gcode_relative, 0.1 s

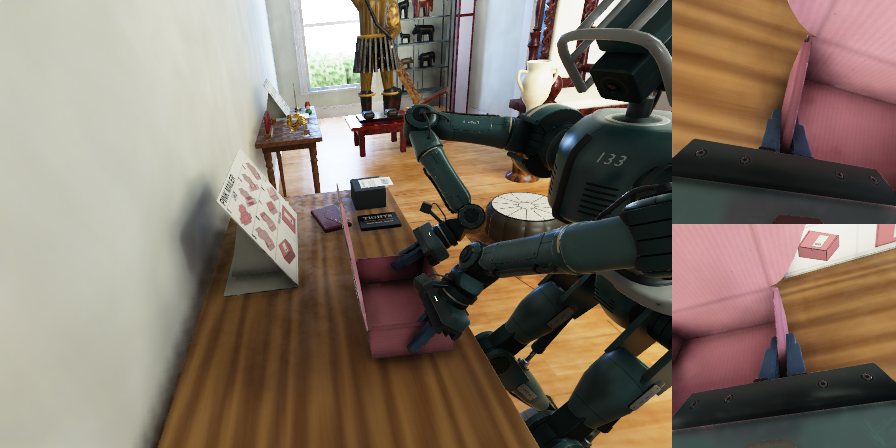R 472 -121 836, 87 -9 -49, -10 -99 1, 8. L 511 117 812, 58 -5 -82, -7 -100 1, 10. Base. Camera 702 646 1379, -10 -88 -47, -98 16 -8

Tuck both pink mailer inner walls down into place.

T1 G91 G1 X0.5 Y0.1 Z0.1 A0.1 B0.3 C0.1 S0.0
T2 G91 G1 X0.0 Y0.0 Z0.0 A0.0 B0.0 C0.0 S9.4
